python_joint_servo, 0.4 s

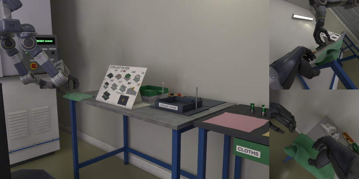R joints 18 38 -73 91 8 -76 50, 496 5 925, 0 0 -100, 99 17 0, 40, tips 15 19 124, 21 74 125, 4 74 125, -12 74 122, -28 76 109. L joints -7 26 59 51 58 -99 -114, 512 154 881, 36 -67 -65, -30 57 -76, 40, tips 15 -19 124, 21 -74 125, 4 -74 125, -13 -75 122, -28 -77 109. Torso joints 682. Base. Camera -542 -1869 1270, 68 72 -17, 72 -69 -1
right.servo_j([0.322, 0.656, -1.281, 1.587, 0.148, -1.329, 0.867])
right.gripper.move(0.040)
right.move_thumb(0.015, 0.019, 0.124)
right.move_index(0.021, 0.074, 0.125)
right.move_middle(0.004, 0.074, 0.125)
right.move_ring(-0.012, 0.074, 0.122)
right.move_little(-0.028, 0.076, 0.109)
left.servo_j([-0.116, 0.457, 1.026, 0.889, 1.020, -1.731, -1.988])
left.gripper.move(0.040)
left.move_thumb(0.015, -0.019, 0.124)
left.move_index(0.021, -0.074, 0.125)
left.move_middle(0.004, -0.074, 0.125)
left.move_ring(-0.013, -0.075, 0.122)
left.move_little(-0.028, -0.077, 0.109)
torso.move(0.682)
base.move(0.000, 0.000, 0.000)

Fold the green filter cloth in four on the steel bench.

right.servo_j([0.274, 0.649, -1.271, 1.542, 0.118, -1.320, 0.917])
right.move_ring(-0.013, 0.075, 0.122)
right.move_little(-0.028, 0.077, 0.109)
left.move_thumb(0.015, -0.018, 0.124)
left.move_middle(0.004, -0.075, 0.125)
left.move_ring(-0.013, -0.075, 0.121)
